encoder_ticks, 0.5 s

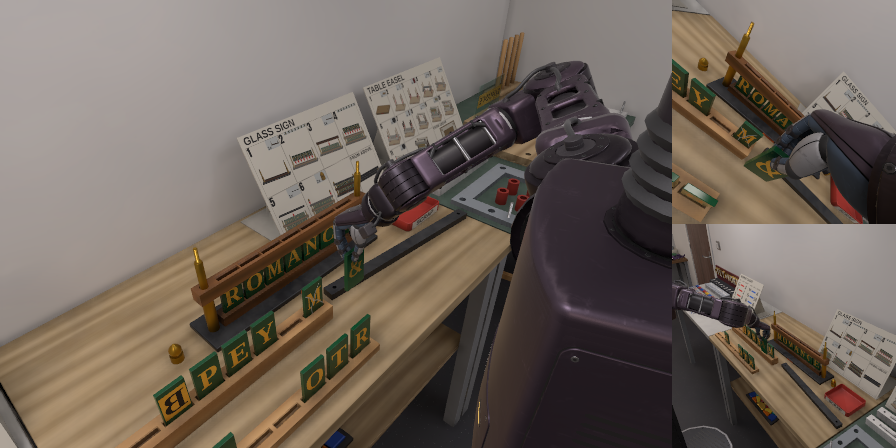R joints 64 90 -94 130 29 -57 84, 377 -351 196, -1 0 -100, 94 -35 -1, 3, tips 13 30 105, 21 46 105, 5 47 105, -8 35 47, -18 35 43. Torso joints 850. Base. Camera 143 265 729, 32 -75 -58, -92 -38 -1
2771,3073,979,3523,2382,1404,3001,3,13,30,105,21,46,105,5,47,105,-8,35,47,-18,35,43,850,0,0,2048

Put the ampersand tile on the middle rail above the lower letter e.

2768,3134,1065,3247,2688,1608,2616,0,14,42,101,19,40,103,5,42,103,-8,35,47,-18,34,43,850,0,0,2048
